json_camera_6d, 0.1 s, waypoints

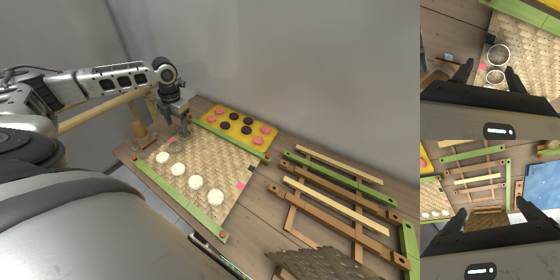R 404 25 146, 0 66 75, 85 39 -34, 110. L -130 -57 552, 0 67 75, 85 40 -35, 70. Base. Head 31 49. Camera 1223, 0 -66 -75
{"right": {"position": [0.404, 0.025, 0.146], "rotation": [0.520, -0.641, 0.565, 0.854, 0.389, -0.345], "gripper": 0.110}, "left": {"position": [-0.130, -0.057, 0.552], "rotation": [0.532, -0.631, 0.565, 0.847, 0.398, -0.353], "gripper": 0.070}, "base": [0.000, 0.000, 0.000], "head": [0.546, 0.847]}

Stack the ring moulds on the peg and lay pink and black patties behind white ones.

{"right": {"position": [0.404, 0.025, 0.146], "rotation": [0.520, -0.641, 0.565, 0.854, 0.390, -0.344], "gripper": 0.110}, "left": {"position": [-0.106, -0.047, 0.563], "rotation": [0.530, -0.634, 0.563, 0.848, 0.396, -0.352], "gripper": 0.070}, "base": [0.000, 0.000, 0.000], "head": [0.544, 0.846]}
